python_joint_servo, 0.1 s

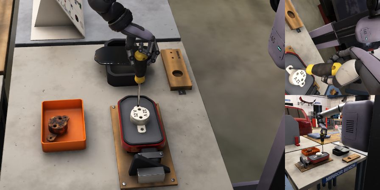R joints 112 26 52 76 152 94 27, 454 -70 227, -2 30 -95, -100 1 2, 25, tips 9 17 104, 20 54 105, 5 55 104, -8 36 47. Torso joints 809. Base. Camera 665 871 969, -17 -73 -67, -98 18 6
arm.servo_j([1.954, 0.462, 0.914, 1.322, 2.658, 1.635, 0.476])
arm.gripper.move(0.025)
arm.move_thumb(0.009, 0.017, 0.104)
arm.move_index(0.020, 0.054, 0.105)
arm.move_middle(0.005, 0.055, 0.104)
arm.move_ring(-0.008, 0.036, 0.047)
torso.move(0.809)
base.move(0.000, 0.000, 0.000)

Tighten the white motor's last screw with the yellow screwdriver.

arm.servo_j([1.918, 0.663, 1.024, 1.491, 2.622, 1.400, 0.848])
arm.gripper.move(0.010)
arm.move_thumb(0.018, 0.046, 0.094)
arm.move_index(0.018, 0.041, 0.100)
arm.move_middle(0.005, 0.042, 0.098)
